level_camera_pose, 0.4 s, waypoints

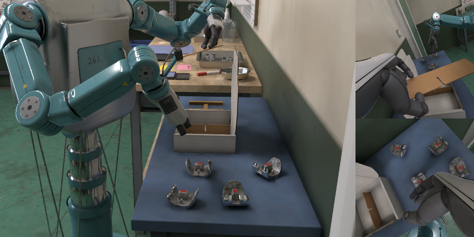R 2 361 1006, 10 49 87, 45 76 -48, 32, tips 15 23 125, 21 70 126, 4 70 126. L 100 253 1380, -28 92 -29, -26 22 94, 26, tips 16 -19 107, 16 -74 108, 6 -44 63. Base. Camera 1400, 0 34 94, 100 1 0
R500590502510549587545576452032t500500500i500500500m500500500 L525563595472592471474522594026t500500500i500500500m500500500 B500500500

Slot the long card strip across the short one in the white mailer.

R500590502510549587545576452031 L519580558495588453474544586010t500491498i501509497
